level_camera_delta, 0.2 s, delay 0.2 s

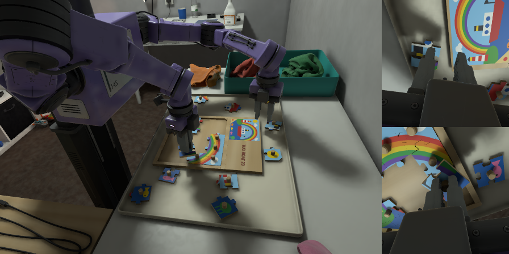R -59 465 548, 0 100 0, -50 0 -86, 11. L 203 473 687, 0 100 0, -88 -1 47, 30. Base. Camera 534, -6 58 81, 100 10 0

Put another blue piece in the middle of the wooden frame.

R481511511500537500496 L540512512500488499500 B500500500
